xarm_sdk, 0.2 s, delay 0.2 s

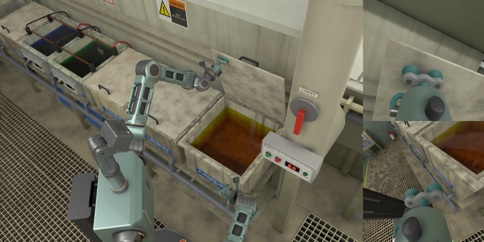R 460 136 969, -44 70 -56, 89 44 -14, 40. L 569 708 1328, 71 64 29, 63 -76 13, 0. Camera 374 -637 2449, -4 65 -76, 99 -8 -12
right.set_servo_cartesian([460.5, 136.3, 969.0, -165.5, -54.8, 104.5])
right.set_gripper_position(850)
left.set_servo_cartesian([569.4, 708.1, 1327.5, 23.7, -71.5, -162.8])
left.set_gripper_position(0)

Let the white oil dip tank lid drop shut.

right.set_servo_cartesian([461.7, 136.1, 968.6, -165.4, -54.8, 104.4])
left.set_servo_cartesian([504.3, 639.9, 1284.8, 33.0, -78.7, -175.2])
left.set_gripper_position(850)
